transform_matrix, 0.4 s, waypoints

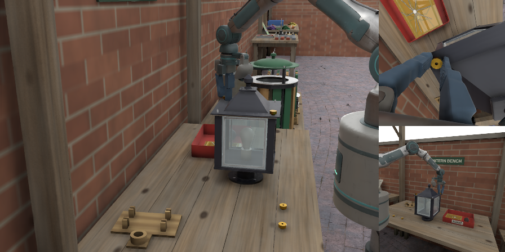R 610 -332 305, 1 -1 -100, -85 53 -1, 22. Base. Camera 169 1272 684, 34 -90 -29, -94 -35 -1
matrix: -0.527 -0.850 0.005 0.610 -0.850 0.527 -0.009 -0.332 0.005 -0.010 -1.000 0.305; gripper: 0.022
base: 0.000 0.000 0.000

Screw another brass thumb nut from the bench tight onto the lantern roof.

matrix: -0.999 -0.035 0.003 0.621 -0.035 0.999 -0.005 -0.326 -0.003 -0.005 -1.000 0.305; gripper: 0.019
